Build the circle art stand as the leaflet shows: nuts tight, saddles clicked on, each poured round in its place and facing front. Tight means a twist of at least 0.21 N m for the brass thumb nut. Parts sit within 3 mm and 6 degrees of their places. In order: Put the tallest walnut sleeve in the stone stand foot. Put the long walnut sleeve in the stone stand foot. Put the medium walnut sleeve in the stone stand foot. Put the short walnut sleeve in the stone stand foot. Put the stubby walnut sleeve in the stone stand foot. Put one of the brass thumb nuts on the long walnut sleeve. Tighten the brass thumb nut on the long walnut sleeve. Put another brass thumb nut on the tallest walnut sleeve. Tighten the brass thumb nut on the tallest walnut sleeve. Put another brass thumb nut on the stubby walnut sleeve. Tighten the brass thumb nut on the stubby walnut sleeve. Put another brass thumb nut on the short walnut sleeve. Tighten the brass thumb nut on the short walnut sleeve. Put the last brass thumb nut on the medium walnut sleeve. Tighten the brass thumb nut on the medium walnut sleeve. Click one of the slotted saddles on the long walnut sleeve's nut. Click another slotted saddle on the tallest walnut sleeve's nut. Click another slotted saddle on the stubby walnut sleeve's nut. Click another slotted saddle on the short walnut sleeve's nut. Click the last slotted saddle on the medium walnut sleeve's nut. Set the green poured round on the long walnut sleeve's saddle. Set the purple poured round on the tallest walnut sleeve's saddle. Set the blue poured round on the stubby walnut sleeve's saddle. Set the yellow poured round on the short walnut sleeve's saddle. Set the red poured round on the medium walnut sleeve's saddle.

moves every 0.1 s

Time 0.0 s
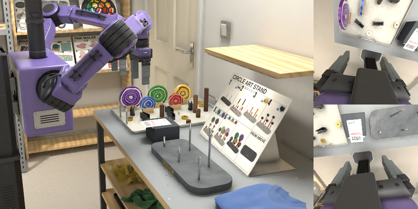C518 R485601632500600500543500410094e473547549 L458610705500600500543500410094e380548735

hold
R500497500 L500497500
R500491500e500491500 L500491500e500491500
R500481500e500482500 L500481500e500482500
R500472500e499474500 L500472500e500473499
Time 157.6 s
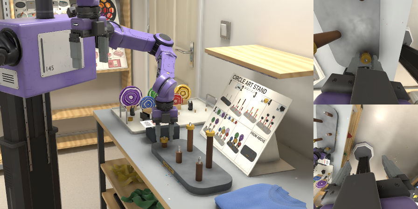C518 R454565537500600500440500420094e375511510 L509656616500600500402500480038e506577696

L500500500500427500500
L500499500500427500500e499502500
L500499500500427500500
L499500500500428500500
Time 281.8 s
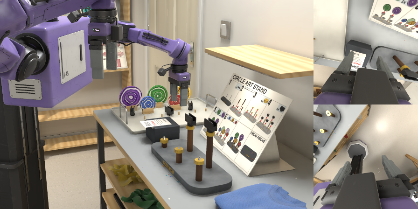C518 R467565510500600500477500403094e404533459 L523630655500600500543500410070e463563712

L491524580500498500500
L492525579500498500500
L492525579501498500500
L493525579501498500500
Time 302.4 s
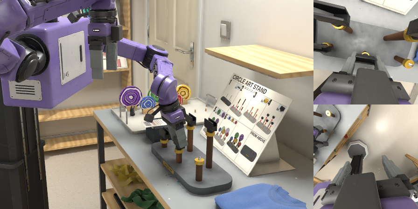C518 R467565510500600500477500403094e404533459 L521644582526596511538500407055e499583659

hold
hold
hold
hold
L500497499500500500515
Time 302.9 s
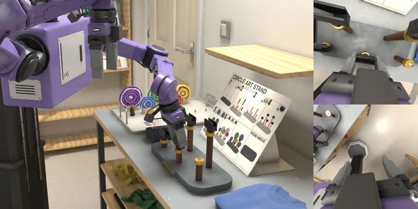C518 R467564510500600500477500403094e404533459 L521644582526596510538500407055e499583659

hold
hold
hold
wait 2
L500486501e501495502
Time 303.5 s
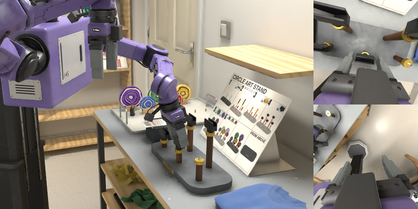C518 R467565510500600500477500403094e404533459 L521643581526596510538500407070e499583659

L500471504500502500492e503488506
L499456517500507501500e501480523
L496453535499514502489e495478542
L493466556499521503500e482484565
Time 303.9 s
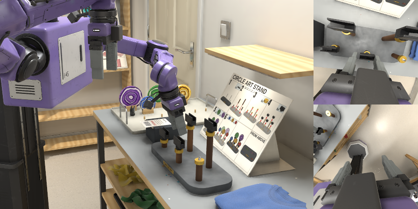C518 R467565509500600500477500403094e404533459 L521631586526596508531500405051e500578665

L490484571499526504491e467493578
L487502579500530505500e452499585
L485511582501531505494
L482516581501532504500
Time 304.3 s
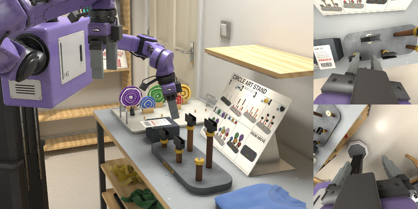C518 R467565510500600500477500403094e404533459 L518628610523597499500499400036e486576692

L479517580502532504496
L476517580502532504500
L474516580502532505497
L472516579502531505500
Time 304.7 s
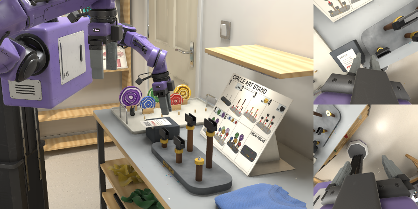C518 R467564510500600500477500403094e404533459 L510634636517598494464500407029e462565713

L471516578502532504500
L469516578503532504500e433455513
L468516578503532503497e440458504
L467515578504532503500
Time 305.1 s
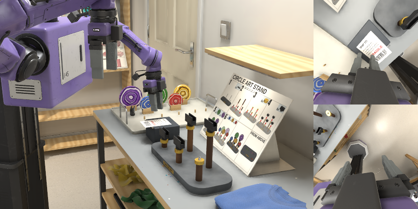C518 R467564510500600500477500403094e404533459 L502639659510599491437500422026e439550719

L466515577504532503500
L465516577504532503500
L465516577504532502500
L464516577505532502500
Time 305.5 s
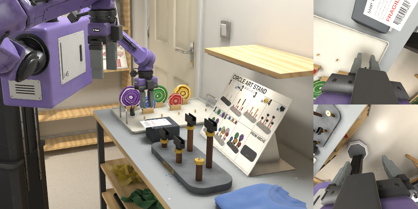C518 R467565510500600500477500403094e404533459 L489645688504600493411500454026e423541717

L464515577505532502500
L464515575505532501500
L466515572504530501500
L471513561504526500500
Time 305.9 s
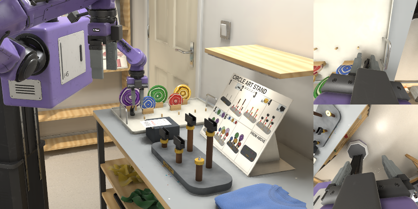C518 R467565510500600500477500403094e404533459 L477650713501600497401500488026e414539715

L478509547503520500500
L487505528503512500500
hold
hold
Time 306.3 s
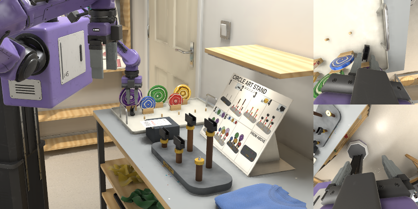C518 R467564510500600500477500403094e404533459 L472652725500600499400500506026e411540714

L500500501
L500500500500500500500
hold
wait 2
L500512500
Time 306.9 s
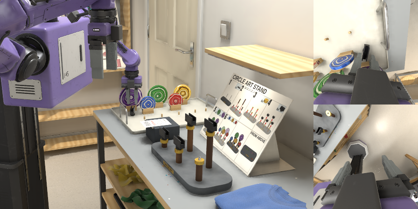C518 R467564510500600500477500403094e404533459 L471653726500600500400500506026e411540714

L500523501500499500500
L500531501
L501529502
L501520501
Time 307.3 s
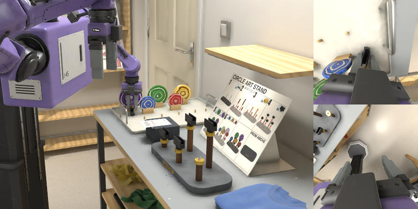C518 R467564510500600500477500403094e404533459 L471661726500600500400500505026e415544716

L500510500
hold
L499500499500500500474
hold
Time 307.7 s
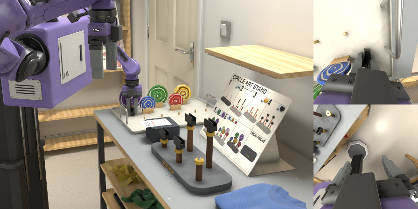C518 R467565510500600500477500403094e404533459 L471663726500600500400500505018e417545717

hold
hold
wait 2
L501486499
L502471497
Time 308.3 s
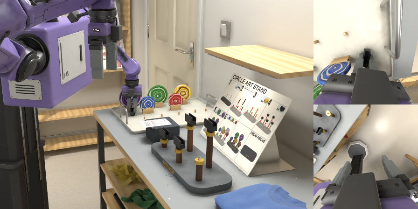C518 R467565510500600500477500403094e404533459 L472663726500600500400500506018e417545717

L504451489500499500500
L507440478500498500500
L513440461500497500500
L519448446500496501500
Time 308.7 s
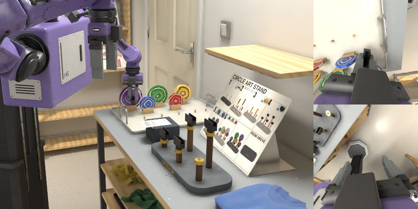C518 R467564510500600500477500403094e404533459 L474645720501600500400501503018e409537712

L524463433499496501500
L527476427499495501500
L528486423499495500500
L528492422499495500500
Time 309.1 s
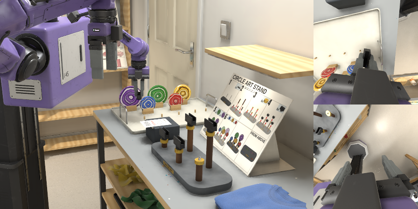C518 R467565510500600500477500403094e404533459 L482635698500600500400500498018e414534713

L528494421500495500500
L528495421500495500500
L528495421500494500500
L528495421499494499500
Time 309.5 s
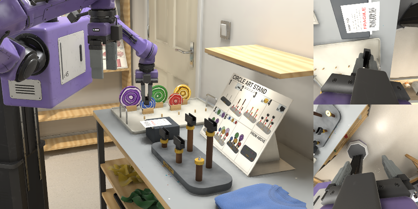C518 R467564510500600500477500403094e404533459 L491633671499600501400500492018e432542718

L528495421499494499500
L528495421499494499500
L528495421500494500500
L528495421500494500500e576565462
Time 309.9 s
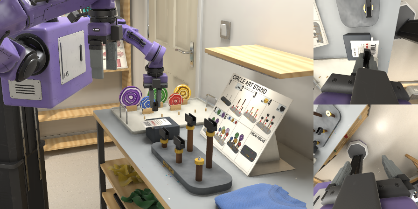C518 R467564510500600500477500403094e404533459 L501632645500600500401500486018e457562715

L528495421500494500500e572559451
L528495420499495499500e566548442
L528495420499495499500e561536435
L527495421500495499500e555524431
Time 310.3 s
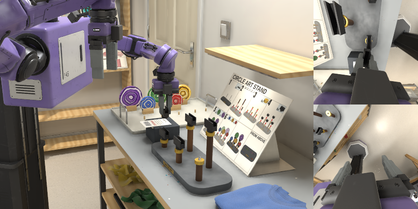C518 R467564510500600500477500403094e404533459 L510630619499600500402499479018e480579697

L527495421500494499500e549515428
L527494421500494499500e541509426
L528495421499494499500e534504424
L528495422499495499500e527499423
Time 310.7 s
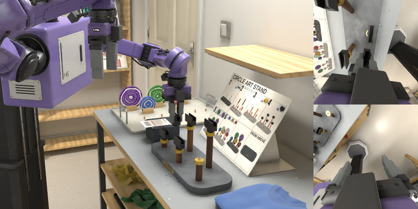C518 R467564510500600500477500403094e404533459 L519628593499600501404500473018e495583672

L528495422499495499500e520497421
L528495422499495499500e513493419
L528495423499494499500e505491418
L527496426499495499500e497489419
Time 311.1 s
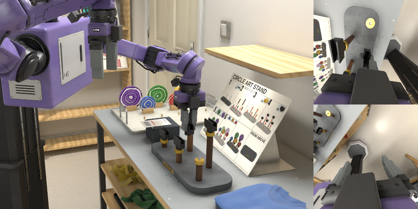C518 R467565510500600500477500403094e404533459 L527627570499600501405499468018e501581645

L523497438499495499500e492488430
L517498453e490489445
L511498473
hold
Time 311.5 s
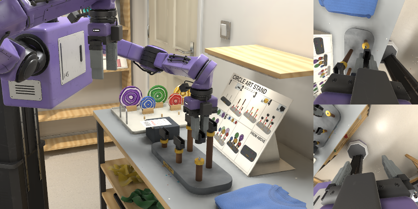C518 R467565509500600500477500403094e404533459 L534626550499600501407499463018e498577623

L503500498
hold
hold
hold
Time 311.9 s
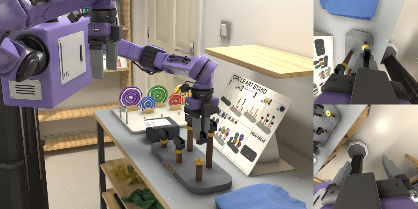C518 R467564510500600500477500403094e404533459 L535626548500600500407500463018e498577623

L500513500
L500525500
L500532500
L501529500e495512498
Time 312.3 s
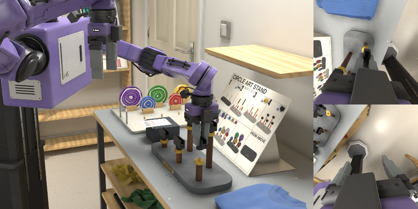C518 R467565510500600500477500403094e404533459 L535632548499600500407500463018e497579622

L500522500e495512499
L500515500
L499509500
hold
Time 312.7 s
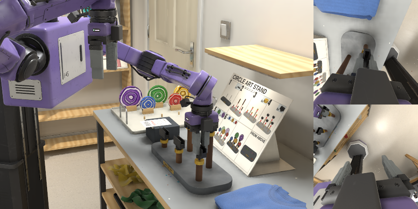C518 R467565509500600500477500403094e404533459 L535638548500600500407500463018e496582622

hold
hold
L500505500
L500509500
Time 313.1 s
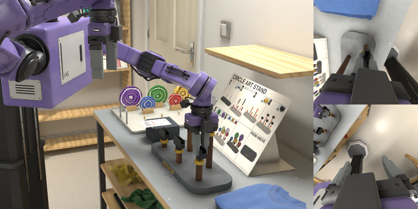C518 R467565510500600500477500403094e404533459 L535639548500600500407500463018e496583622

L500512500
L500513500
hold
hold
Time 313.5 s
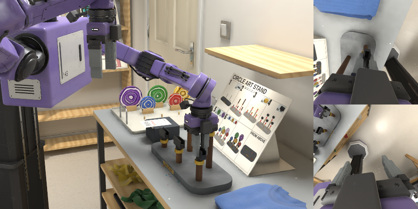C518 R467564510500600500477500403094e404533459 L535639548500600500407500463018e495583621

hold
L500504500
L500498500
L500497500
L500496500
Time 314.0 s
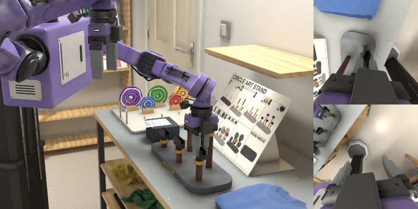C518 R467565509500600500477500403094e404533459 L535639548500600500407500463018e496583622

hold
hold
hold
L500496500500499500510
L500496500500499500508
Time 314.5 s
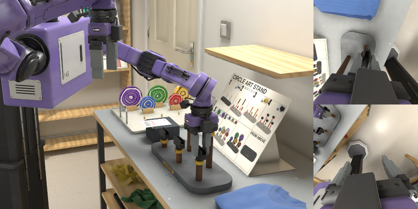C518 R467564510500600500477500403094e404533459 L535639548500600500407500463028e496582622

hold
hold
hold
hold
hold
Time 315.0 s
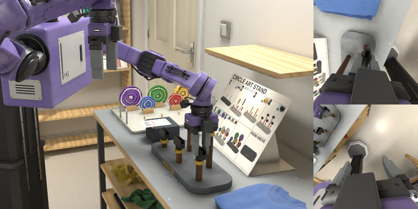C518 R467565510500600500477500403094e404533459 L535639548500600500407500462026e496582622

hold
L500486500e501497501
L499471503e505492505
L495454515500497500500e511488522
L490448532500493500500e516486541
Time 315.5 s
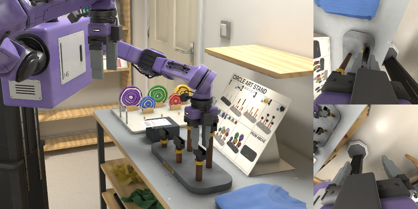C518 R467565509500600500477500403094e404533459 L535631549500600500407500462026e497580624

L484457553500488500500e517489562
L479472569500485501500e512493577
L475490579501483501500e504498585
L474500583501482502500e495500586
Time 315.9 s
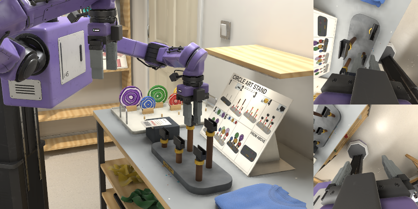C518 R467564510500600500477500403094e404533459 L529619568501600499414501449026e502577647

L474505583501482502500e486500585
L476506583501482502500e478498582
L477506583501482501500e471494579
L479507584501481501500e463492577
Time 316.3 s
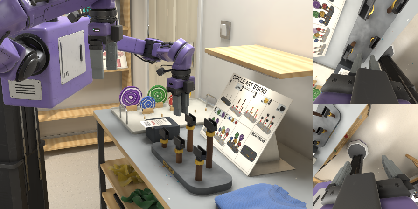C518 R467564509500600500477500403094e404533459 L522621592501600499425500434026e496577675

L480507584501481501500e456488574
L482507585501481502500e448484571
L483507585501482502500e442479565
L484506585501482501500e436473559
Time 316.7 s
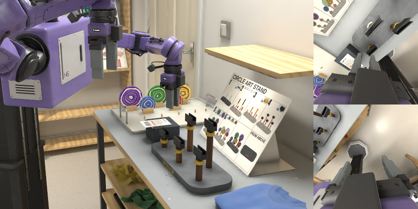C518 R467565510500600500477500403094e404533459 L516623623501600499443500418026e480573700

L485506585501482501500
L487506585500481501500
L488506585500481501500
L489506585500481501500
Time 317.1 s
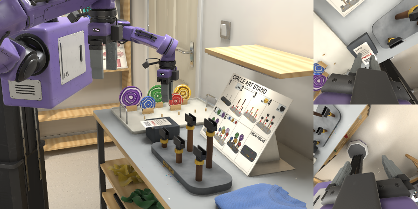C518 R467564510500600500477500403094e404533459 L511625651500600499461500408026e457561715

L490506585501482500500e438461514
L491506585501482500500e445465507
L492506585501482500500
L493505585500482500500
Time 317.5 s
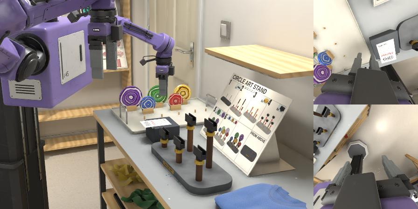C518 R467564510500600500477500403094e404533459 L508627676500600500479500402026e438549719

L494505585500482500500
L494505585500482500500
L493506585501482500500
L493506585501482500500
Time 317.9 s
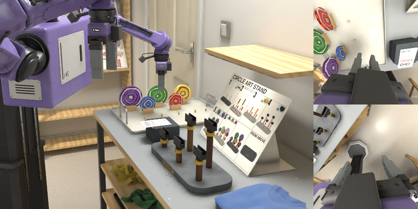C518 R467564510500600500477500403094e404533459 L506629708500600499502499400026e428545718

L493505585501482500500
L493505584501482500500
L493505583501482500500
L494506580501483500500
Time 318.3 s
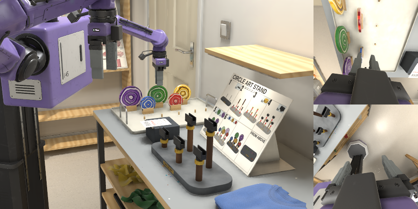C518 R467564510500600500477500403094e404533459 L504631736500600500523500403026e427546718

L495505567501485500500
L496504551501489500500
L498502530501493500500
hold
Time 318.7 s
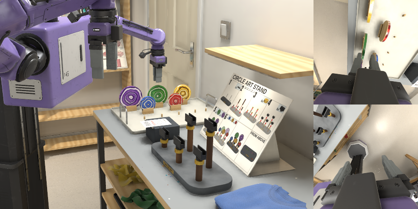C518 R467564510500600500477500403094e404533459 L502632755500600500537500407026e432549719

hold
L501499500
hold
hold
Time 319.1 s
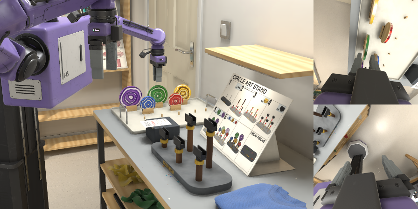C518 R467565510500600500477500403094e404533459 L502632756500600500538500407026e432549719

L500512500
L500524501500501500500
L500531501
L500530501
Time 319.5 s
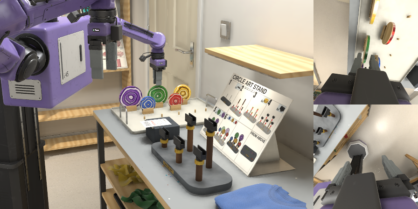C518 R467565510500600500477500403094e404533459 L502638756500600500537500407026e434551719

L500520500
hold
hold
L499500499500500500474
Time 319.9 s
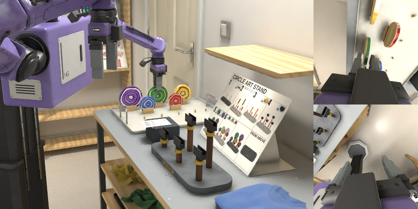C518 R467564510500600500477500403094e404533459 L502643756500600500537500407026e436552719

hold
hold
hold
hold
hold
